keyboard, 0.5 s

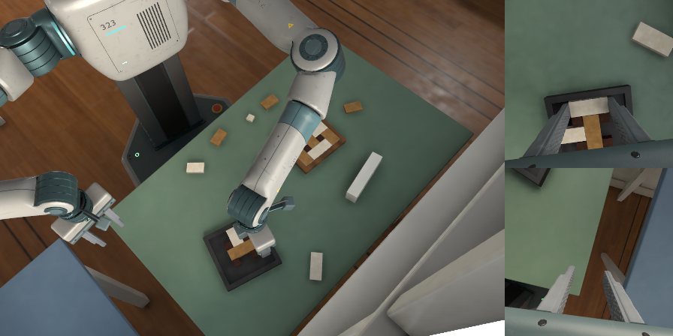R -437 985 298, 0 100 0, -63 0 -78, 51. L -76 1070 293, 0 100 0, 45 0 -89, 69. Base. Camera 1096, -8 90 42, 100 8 0

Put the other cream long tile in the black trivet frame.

L> r7 z16
